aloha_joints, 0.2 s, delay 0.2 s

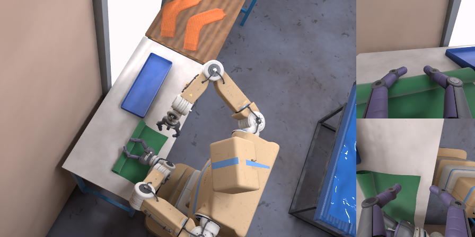R joints 111 24 -109 113 -67 12 -3, 358 -154 71, -1 11 -99, -100 -3 0, 59, tips 0 -38 146, 0 37 147. L joints 83 -7 -130 94 -12 -90 -127, 498 -10 52, 96 -17 -21, -17 -99 4, 33, tips 0 25 146, 0 -25 147. Torso joints 433. Base. Camera 282 463 1771, 3 -39 -92, -89 -44 15
[1.455, -0.114, -2.275, 1.638, -0.209, -1.563, -2.217, 0.27, 0.000, 0.025, 0.146, 0.000, -0.025, 0.147, 1.941, 0.416, -1.906, 1.966, -1.164, 0.208, -0.051, 0.47, 0.000, -0.038, 0.146, 0.000, 0.037, 0.147, 0.433, 0.000, 0.000, 0.000]

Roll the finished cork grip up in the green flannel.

[1.491, -0.106, -2.408, 1.459, -0.095, -1.361, -2.194, 0.26, 0.000, 0.025, 0.146, 0.000, -0.024, 0.146, 1.940, 0.416, -1.906, 1.968, -1.163, 0.206, -0.050, 0.47, 0.000, -0.038, 0.146, 0.000, 0.037, 0.147, 0.434, 0.000, 0.000, 0.000]
